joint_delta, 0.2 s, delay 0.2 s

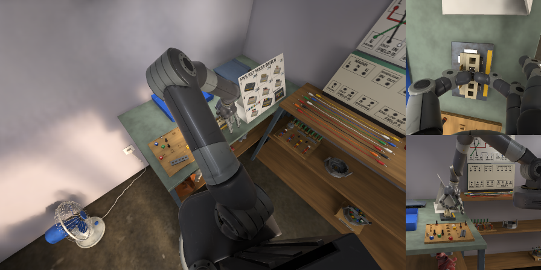R joints -23 51 -53 113 61 41 75, 602 -198 65, 22 -14 -97, -92 -36 -16, 4, tips 0 -16 158, 30 94 176, 0 11 160, -30 95 176. Torso joints 771. Camera 20 135 830, 54 -18 -82, -31 -95 0

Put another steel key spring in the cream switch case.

R545531504424383628532496t500505497i500500500m500492496r500500500
